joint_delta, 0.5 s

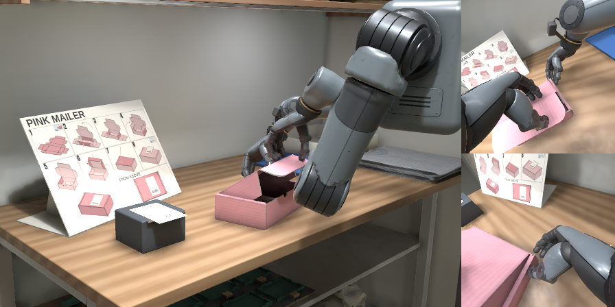R joints 17 53 -33 103 74 -56 37, 518 -172 858, -38 56 -74, 92 16 -35, 31, tips 17 23 124, 26 71 124, 6 70 124, -15 71 121. L joints 19 10 -65 121 -10 -99 72, 390 -96 958, -3 -16 -99, -100 3 2, 43, tips 17 -18 123, 26 -75 125, 6 -81 124, -15 -77 121. Torso joints 716. Base. Camera -160 1202 1292, 48 -85 -23, -87 -49 1

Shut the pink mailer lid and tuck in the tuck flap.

R500500500499500500500500t500500500i500501500m500499500r500500500 L484554467512430594547491t500490499i500508499m500498500r500502500 B500500500
